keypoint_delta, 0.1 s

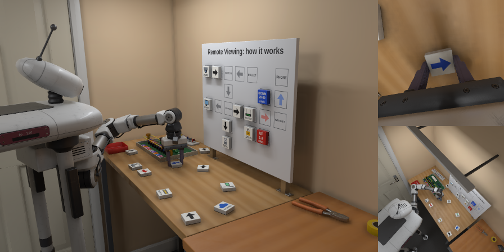R -78 507 1399, 1 100 1, -94 1 -34, 49. Base. Camera 523, -1 23 97, 100 3 0

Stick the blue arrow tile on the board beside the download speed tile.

R499496499494500499510501503 B500500500
